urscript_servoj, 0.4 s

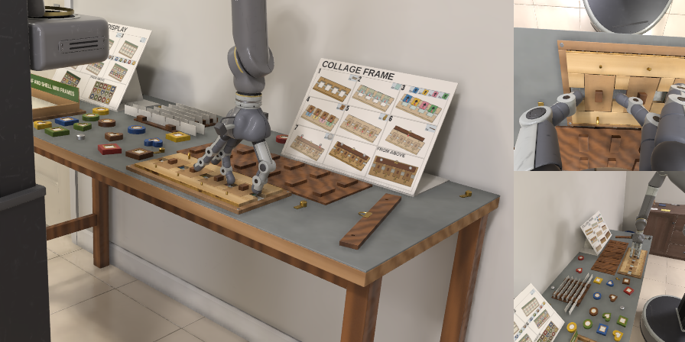R joints 42 55 8 116 -42 13 -81, 424 -243 40, 0 0 -100, 19 98 0, 58, tips 0 -42 176, 30 120 161, 0 40 178, -30 123 158. Torso joints 923. Base. Camera -802 -980 539, 82 47 -32, 51 -86 6
servoj([0.7262, 0.9652, 0.1475, 2.0323, -0.7305, 0.2233, -1.4155])
rq_move(157)
set_thumb([0.000, -0.042, 0.176])
set_index([0.030, 0.120, 0.161])
set_middle([0.000, 0.040, 0.178])
set_ring([-0.030, 0.123, 0.158])
set_torso([0.923])
set_base([0.000, 0.000, 0.0000])

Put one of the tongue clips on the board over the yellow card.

servoj([0.7676, 0.8874, 0.1951, 2.0691, -0.7306, 0.2855, -1.4542])
set_index([0.030, 0.125, 0.157])
set_ring([-0.030, 0.125, 0.157])
